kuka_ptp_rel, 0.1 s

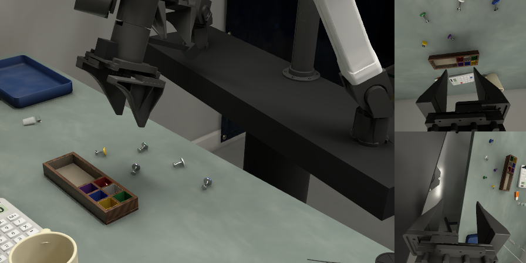R joints 30 -28 136 48 76 105, 236 -105 968, 22 40 -89, 92 23 33, 75. L joints 25 29 79 55 103 33, 461 127 932, 36 8 -93, -17 98 2, 60. Camera 809 858 1328, -49 -74 -47, -84 54 2

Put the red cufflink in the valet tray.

END
